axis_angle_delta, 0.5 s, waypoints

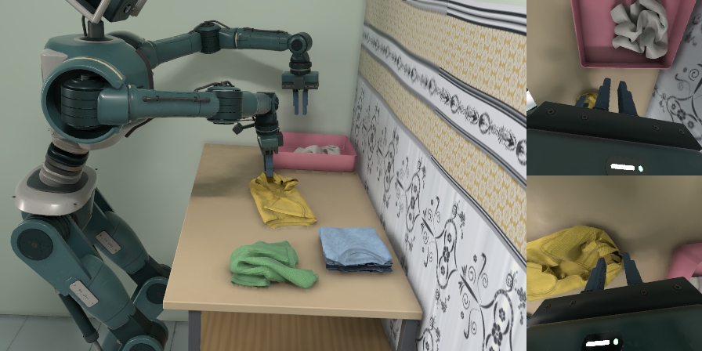R 480 169 50, 11 7 -99, -8 99 6, 30. L 581 317 196, 9 0 -100, 97 -23 9, 15. Base. Camera 336 -1390 646, 8 93 -37, 100 -6 6

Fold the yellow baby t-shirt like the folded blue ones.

right position: -0.6 -1.0 5.9; rotation: -0.36 0.92 0.16 0.4
left position: 0.0 0.0 0.0
base: 0.0 0.0 0.0
